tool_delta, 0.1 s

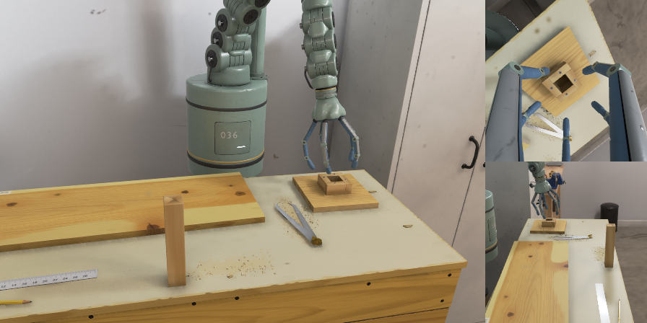R 287 494 1128, 20 97 -16, 16 -19 -97, 114, tips 0 -63 192, 60 -19 191, 37 51 191, -37 51 191, -60 -19 191. Camera 600, 1 40 92, 100 -3 0

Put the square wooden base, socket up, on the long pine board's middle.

R505494514501496498501i500500500m500500500r500500500l500500500
